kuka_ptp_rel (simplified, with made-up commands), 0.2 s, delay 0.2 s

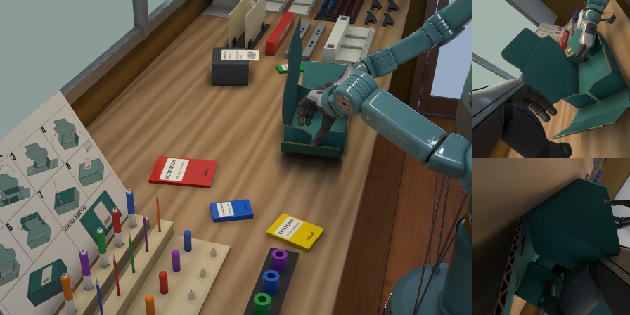R joints 27 37 -56 105 -16 -26 -19, 530 -112 44, 92 -13 -37, 14 99 -1, 0, tips 18 36 106, 19 51 108, 6 45 63. L joints 36 50 -27 105 80 -60 -38, 508 225 140, 26 -13 -96, -43 87 -23, 47, tips 15 -16 124, 21 -78 125, 4 -78 125. Torso joints 349. Base. Camera 471 1474 879, 14 -82 -55, -99 -17 1

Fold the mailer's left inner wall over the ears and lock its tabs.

R: GRIP(0.3)
L: PTP_REL {A1 0.59, A2 -2.36, A3 1.99, A4 -11.40, A5 8.30, A6 -5.62, A7 -19.03}
L: GRIP(46.9)
